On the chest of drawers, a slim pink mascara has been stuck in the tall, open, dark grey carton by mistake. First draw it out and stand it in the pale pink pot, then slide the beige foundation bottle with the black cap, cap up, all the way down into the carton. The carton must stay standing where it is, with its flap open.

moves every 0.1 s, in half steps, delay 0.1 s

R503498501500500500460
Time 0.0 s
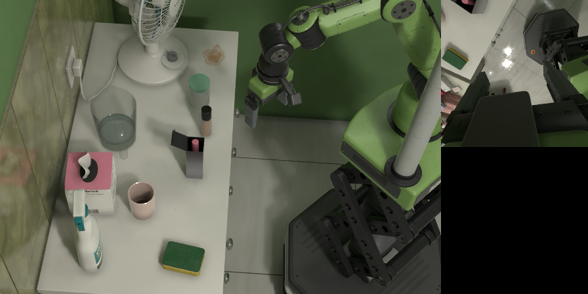C555 R543841514500600500575500566094e602758526

R493502504502496504460
R479510506504490507460
R458518510506480513460
R442526513509474518464
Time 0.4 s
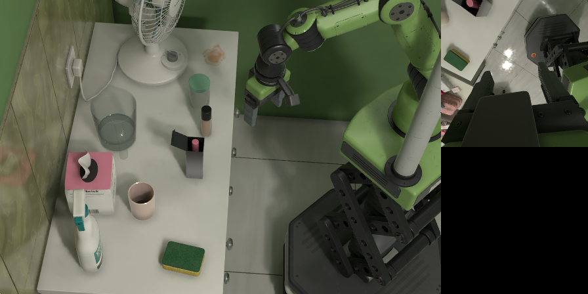C555 R540843515497600501572501569070e601758525

R432530516511470522500
R430532517511468522500
R431532518511468522500
R430532517512468523500
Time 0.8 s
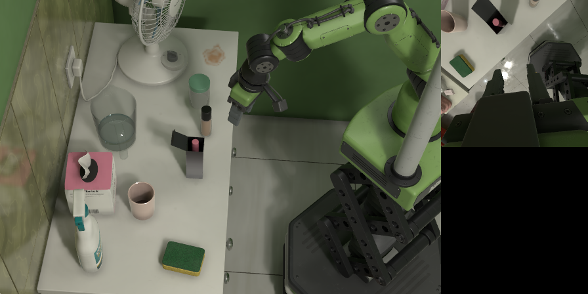C555 R525850518483598506555505583041e595763522

R432536516512468523500
R434540515512468523500
R438544515510468524500
R444548512510468524500
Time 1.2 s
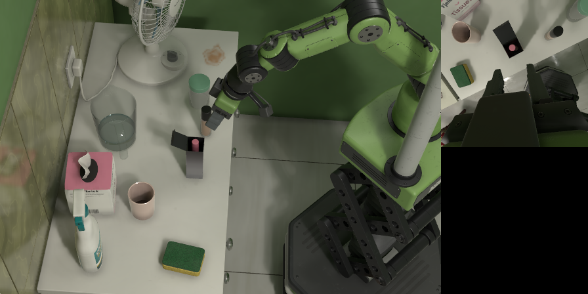C555 R511858521466594508534505594041e588769521

R452554510511470522500
R461560506511470522500
R473556504509474518500
R487546502504482513500
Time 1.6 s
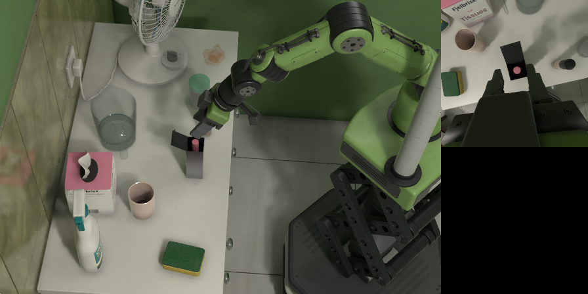C555 R501870523452587505513501599041e581776521

R497528499502490508500
R502512499
hold
hold
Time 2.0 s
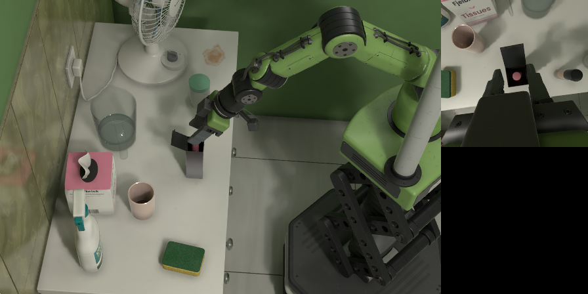C555 R500875523447585503506500600041e578780521

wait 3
R504496500
R506494499
hold
hold
R503498501
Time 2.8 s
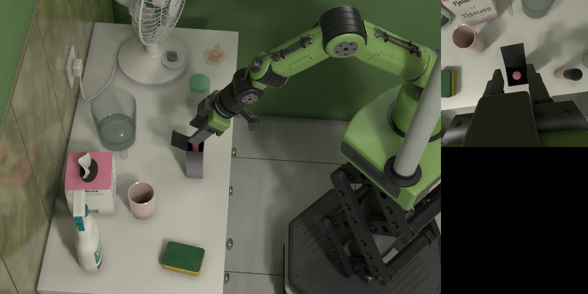C555 R500875523447585503506500600041e578779521

R503500501
R501512502
R498526501
R500536500
R502534499501502502472
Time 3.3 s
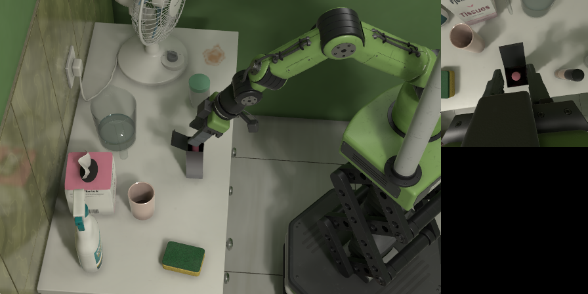C555 R500878523447585503507500600041e577781521

R503524501
R503512501
hold
hold
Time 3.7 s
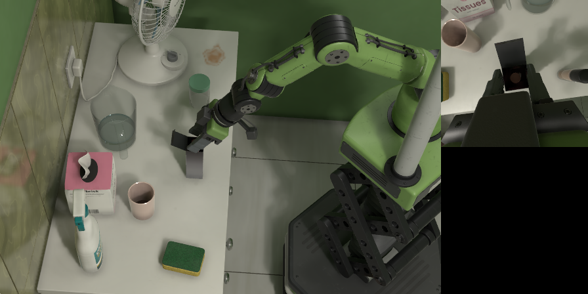C555 R499884523447585504507500600036e574785520

hold
hold
hold
R504482498500500500495
R504464498
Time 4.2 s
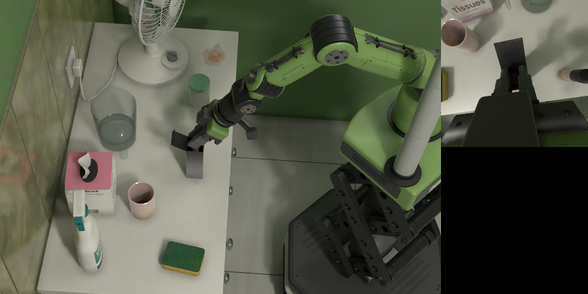C555 R499884523447585504507500600017e574785520

R504438500
R503418501
R503398501
R502388499500498500500
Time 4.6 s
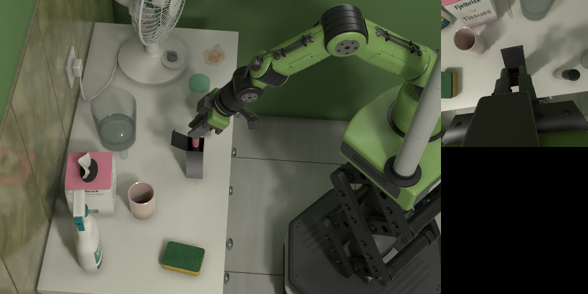C555 R500871523447585504507500600017e579778521

R501384497500496500500
R494390492501494502500
R470416466499488503500
R442448437499484503500
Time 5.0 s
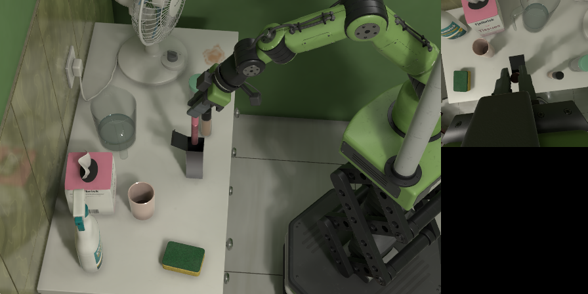C555 R498848522446584502504500600017e587769523

R425476421500480504500
R419490417501480506500
R421502416498480505500
R425514421498482505500
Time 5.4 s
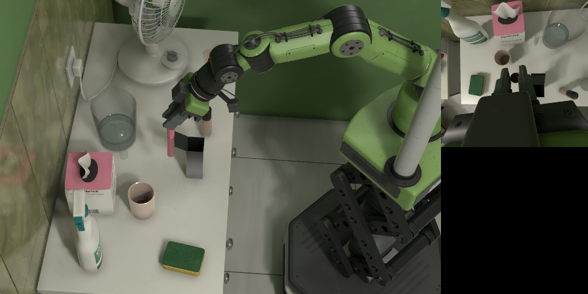C555 R483844506445583495491500600017e580777519

R438538433498482505500
R454558447501482506500
R473558469500488504500
R489542487
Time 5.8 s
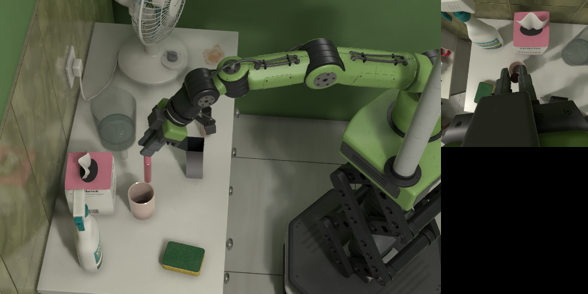C555 R471853493444582488478499598017e569798515

R499520498499498503500
hold
hold
hold
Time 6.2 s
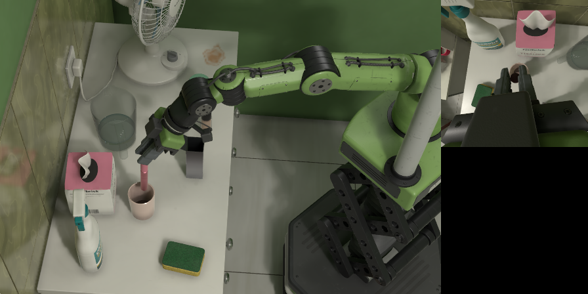C555 R470858493443581487477500597017e567803515

R505510502
R505528502
R505550502
R504568500500502500500
R504578500
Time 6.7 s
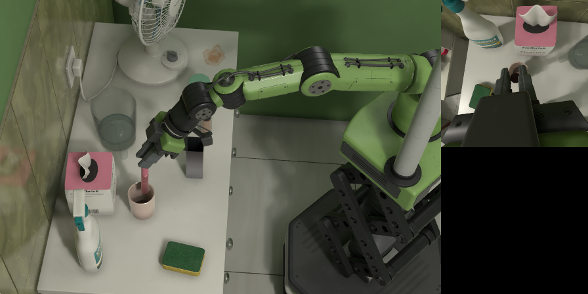C555 R470864493443581487477500597017e566804515

R504578500
R504564500
R504544500
R504524500
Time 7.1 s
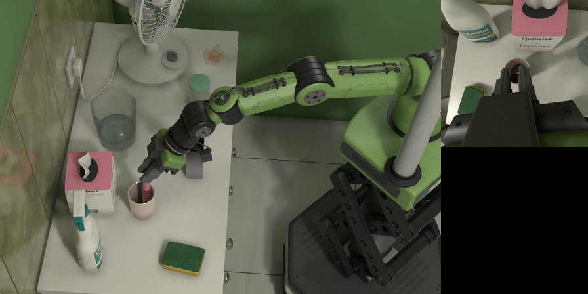C555 R470880493444582487478500598017e565812514

R504510500498500501527
R504502500
R503498501500500500500
hold
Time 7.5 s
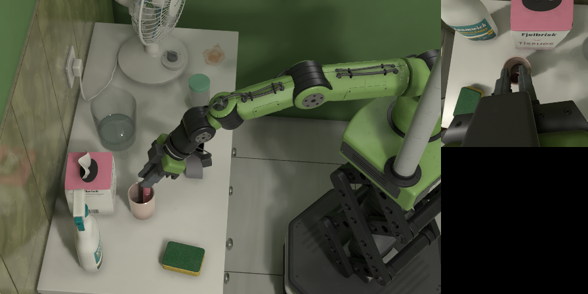C555 R470883493443581487478500597017e564814514

hold
hold
hold
hold
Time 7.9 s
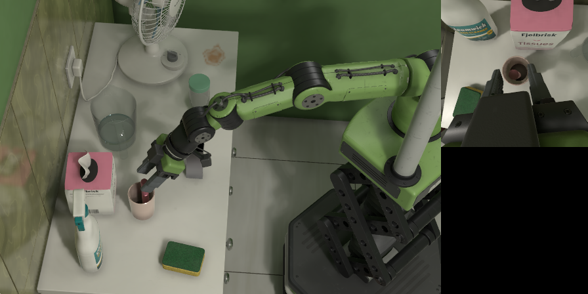C555 R470883493443581487478500597044e564815514

hold
hold
hold
hold
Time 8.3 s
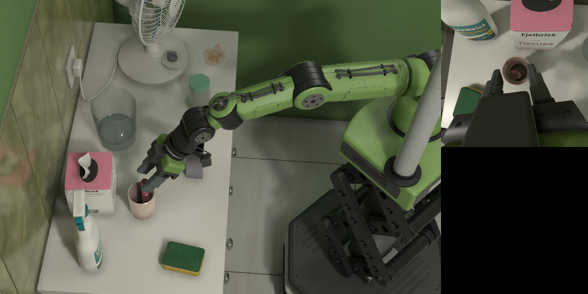C555 R470883493444581487478500597044e564815514

hold
R504494500
R504482500
R506466504500500500506
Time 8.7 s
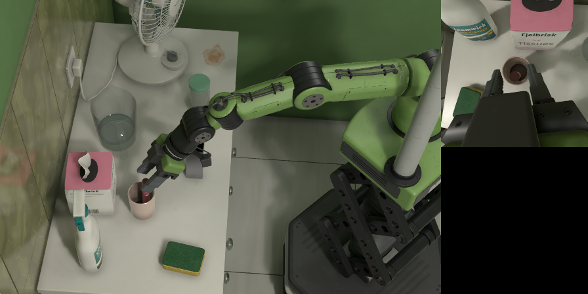C555 R470883493444581487478500597044e564815514

R518452522501502497500
R532448547501504493500
R547462573500506487500
R557482588502510481500
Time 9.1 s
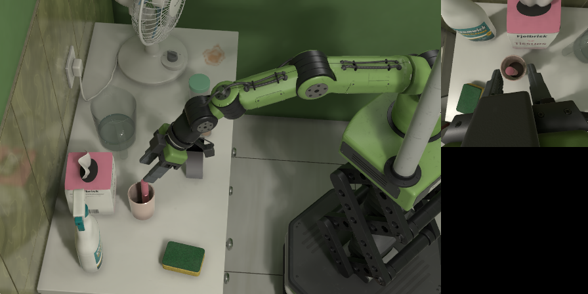C555 R473876497445583488479500598044e566805516

R560496595502512477500
R563498596502514477500
R563500596502514477500e510470538
R563500596502512477500e509478536
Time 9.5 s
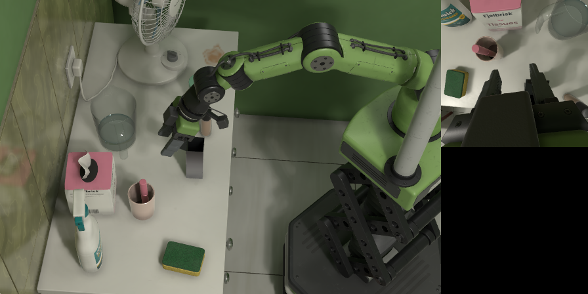C555 R484874516457590493487502599050e569794525

R563500596501512475500
R563502596501512475500
R562502594502512477500
R561510592502512477500
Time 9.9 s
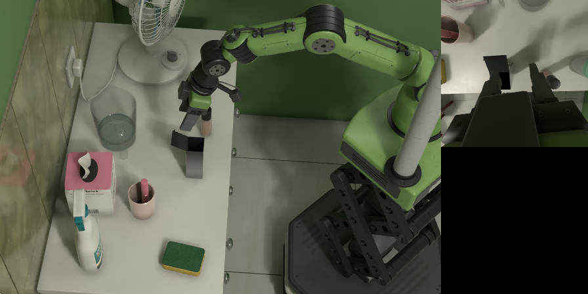C555 R496874536472596497496502600050e571789533

R553526581503512479500
R546542566502512481500
R529544541502508486500
R514536520
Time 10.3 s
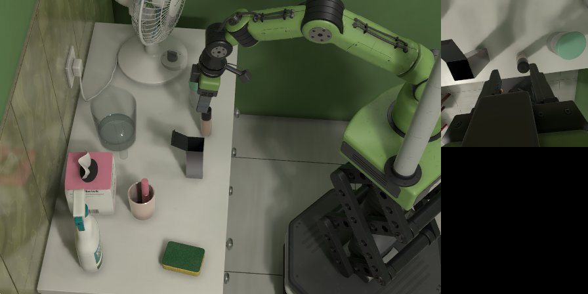C555 R506880553486599500505501600050e571790541

R506520504
R504506500500500500500
hold
hold
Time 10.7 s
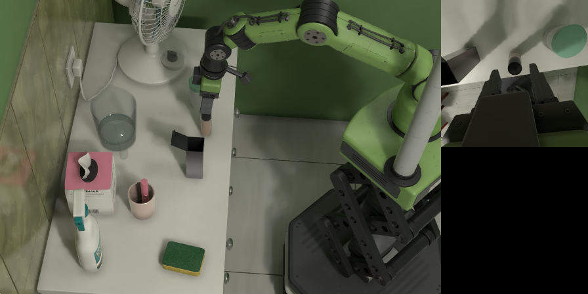C555 R508885555489599501506500600050e569794542

hold
hold
hold
hold
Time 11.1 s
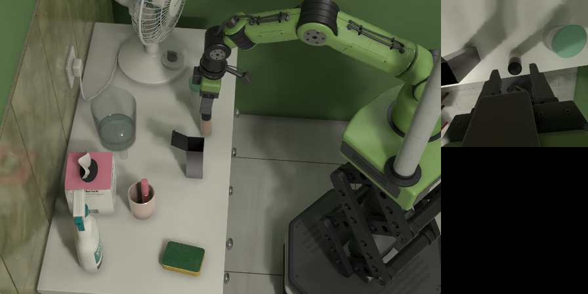C555 R508885555489599501506500600050e569794542

hold
hold
hold
R504508498
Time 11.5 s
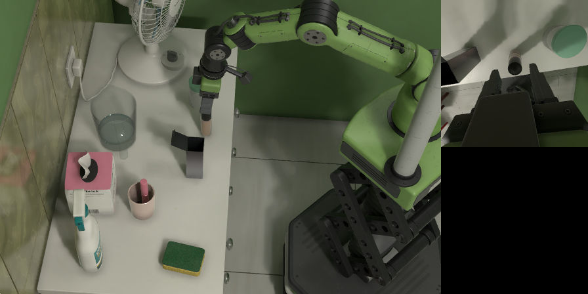C555 R508885555489599501506500600050e569794542

R504522498
R504530498
R503528501500502500472
R503520501
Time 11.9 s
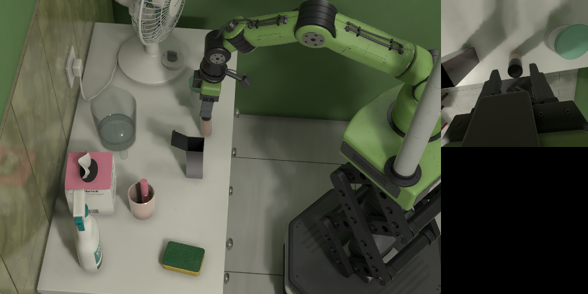C555 R508889555489599501506500600050e568796542

R503510501
hold
hold
hold
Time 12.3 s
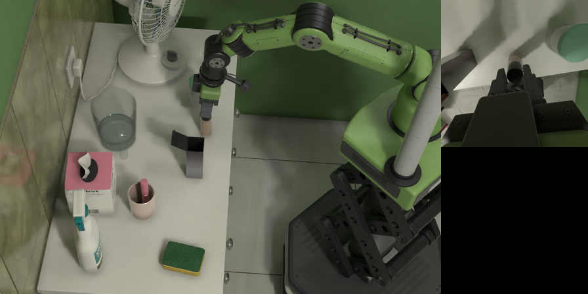C555 R508892555490599501507500600027e567798543

hold
R503498501500500500494
hold
hold
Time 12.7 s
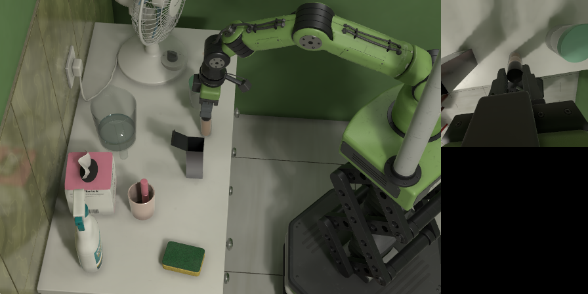C555 R508892555490599500507500600027e567798543

hold
hold
R504484498
R504468498
R502442499
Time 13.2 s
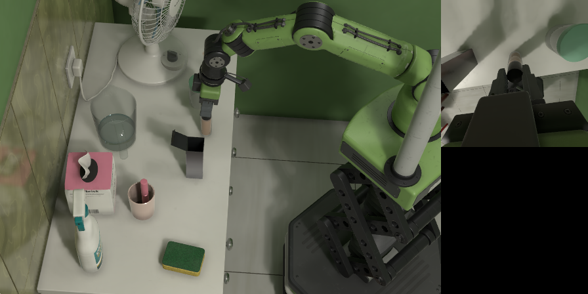C555 R508891555490599501507500600027e568798543

R503422501
R504404498
R502396495
R499394485
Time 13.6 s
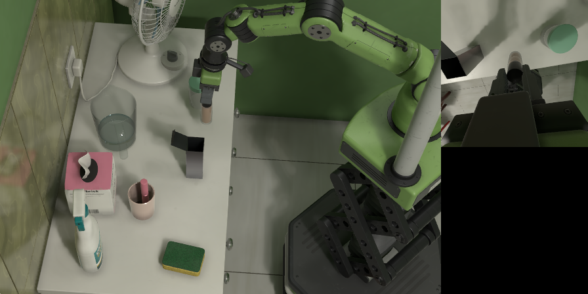C555 R508875555489599501507500600027e571790542

R497396475
R493408454500498500500
R489424436
R483452415
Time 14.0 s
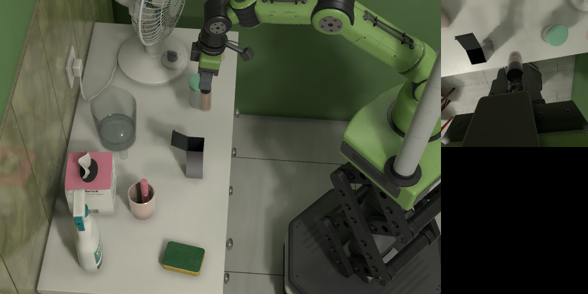C555 R506855548490599501507500600027e576782540

R480478405
R482498404
R484508414
R490518440
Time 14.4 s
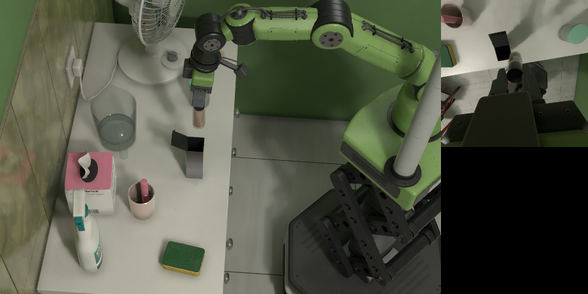C555 R502852529490599501506500600027e574784532

R495520467
R500514487
hold
hold
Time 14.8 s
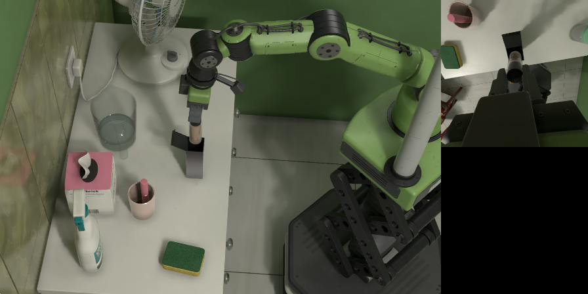C555 R501856523490599501507500600027e572788527

hold
hold
R503510501
R501524502
R504536503
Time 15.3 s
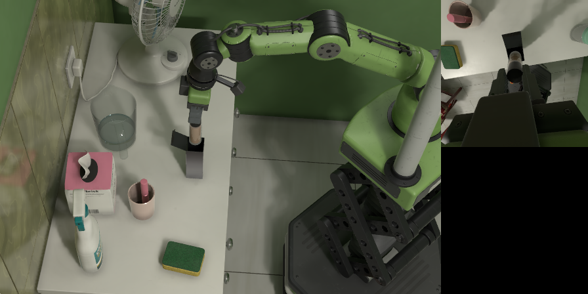C555 R501857523490599501506500600027e572788527

R503540501
R504554500
R503566501
R504574500
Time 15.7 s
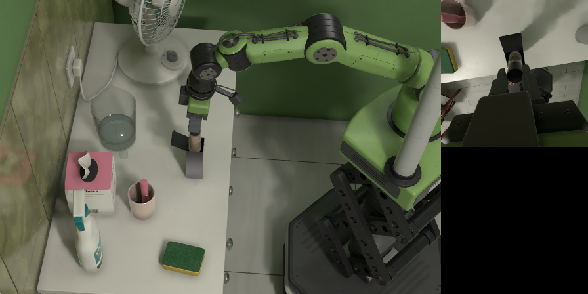C555 R501868523490599501506500600027e570791527

R502572499
R504562498
R504548500
R503526501501500502500
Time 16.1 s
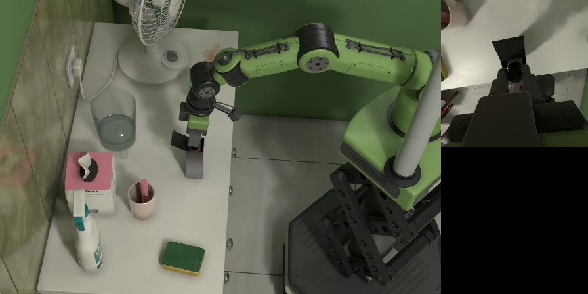C555 R500882523490599501506500600027e567797526

R503512501501500502510
hold
R504498500
hold
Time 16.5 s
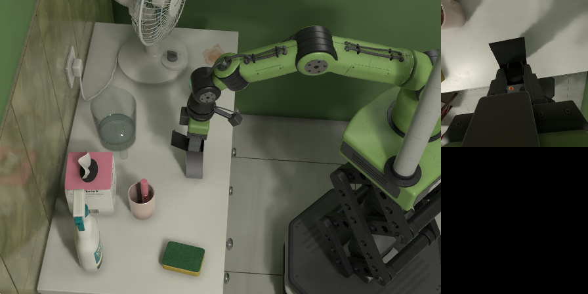C555 R501885523489599501506500600037e566799526

hold
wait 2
R503480501
R504458500500500500540
R506428499500500500540
